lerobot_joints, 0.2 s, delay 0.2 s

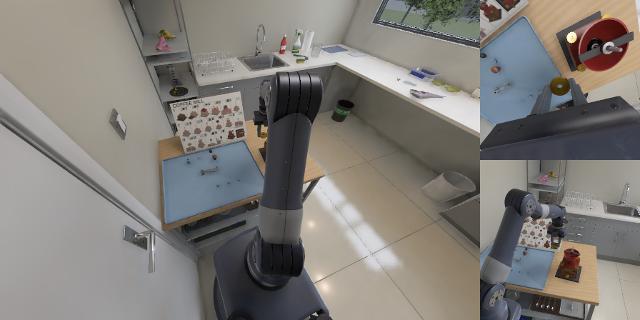R joints 24 40 68 0 73 -9, 535 -214 224, -1 0 -100, -26 -97 0, 37. Torso joints 546. Base. Camera 13 124 748, 60 -24 -76, -38 -93 0
{"j1.pos": 24.3, "j2.pos": 40.0, "j3.pos": 67.8, "j4.pos": -0.1, "j5.pos": 72.5, "j6.pos": -9.1, "grip.pos": 33, "t1.pos": 546.0, "forward.pos": 0.0, "left.pos": 0.0, "turn_left.pos": 0.0}

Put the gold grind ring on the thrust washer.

{"j1.pos": 32.2, "j2.pos": 48.7, "j3.pos": 47.7, "j4.pos": -0.3, "j5.pos": 83.8, "j6.pos": -17.0, "grip.pos": 22, "t1.pos": 546.0, "forward.pos": 0.0, "left.pos": 0.1, "turn_left.pos": 0.0}
